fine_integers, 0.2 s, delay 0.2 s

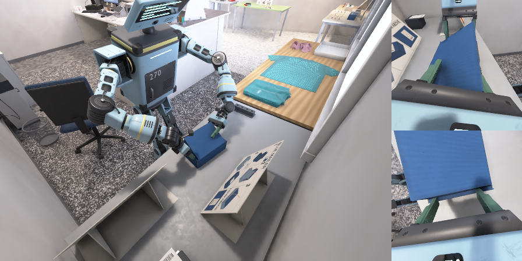R 498 -237 80, 9 42 -90, 98 -20 0, 90. L 521 -68 105, -5 -92 -40, -94 17 -28, 70. Base. Camera 929 -694 860, -45 56 -70, 78 62 -1
49764,-23729,8050,-21879,-17782,-4901,8953,52073,-6833,10540,12394,-18005,11352,6984,0,0,0

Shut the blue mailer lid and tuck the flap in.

49547,-23792,6802,-22003,-17809,-4716,8982,51470,-6962,9488,12497,-17780,10445,7089,7,-4,-2
